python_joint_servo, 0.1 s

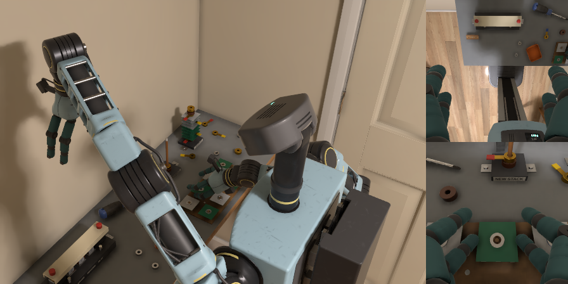R joints -30 37 4 125 14 -42 115, 456 -326 34, 79 1 -62, 1 -100 0, 55, tips 19 -36 131, 19 35 131, -19 31 131, -19 -31 132. L joints 144 2 -138 39 -26 111 -65, 505 119 514, 0 0 -100, 0 -100 0, 112, tips 19 66 131, 19 -66 131, -19 -66 131, -19 66 131. Torso joints 705. Base. Camera -214 786 1302, 38 -67 -64, -86 -51 3
right.servo_j([-0.526, 0.644, 0.071, 2.179, 0.240, -0.728, 2.014])
right.gripper.move(0.055)
right.move_thumb(0.019, -0.036, 0.131)
right.move_index(0.019, 0.035, 0.131)
right.move_middle(-0.019, 0.031, 0.131)
right.move_ring(-0.019, -0.031, 0.132)
left.servo_j([2.509, 0.028, -2.413, 0.678, -0.456, 1.938, -1.133])
left.gripper.move(0.112)
left.move_thumb(0.019, 0.066, 0.131)
left.move_index(0.019, -0.066, 0.131)
left.move_middle(-0.019, -0.066, 0.131)
left.move_ring(-0.019, 0.066, 0.131)
torso.move(0.705)
base.move(0.000, 0.000, 0.000)

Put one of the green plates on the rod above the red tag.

right.servo_j([-0.529, 0.665, 0.098, 2.224, 0.269, -0.773, 2.019])
right.move_thumb(0.019, -0.035, 0.131)
right.move_middle(-0.019, 0.027, 0.130)
right.move_ring(-0.019, -0.026, 0.131)
